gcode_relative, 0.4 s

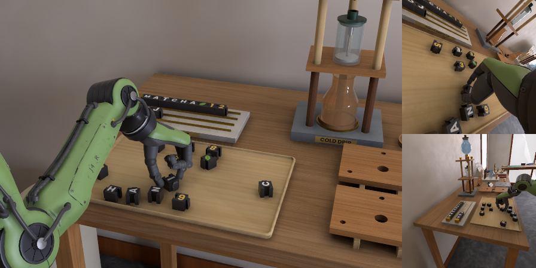R 461 -301 25, -4 -9 -99, 92 -39 0, 17, tips 15 24 125, 15 69 125, 7 43 74, -10 40 66. Base. Camera -246 -778 596, 76 44 -49, 50 -87 0

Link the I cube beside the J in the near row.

G91 G1 X-1.1 Y1.7 Z-0.2 A-0.6 B0.5 C0.9 S16.0
M100 (thumb) -0.8 2.8 0.0
M100 (index) 0.2 -1.2 -0.1
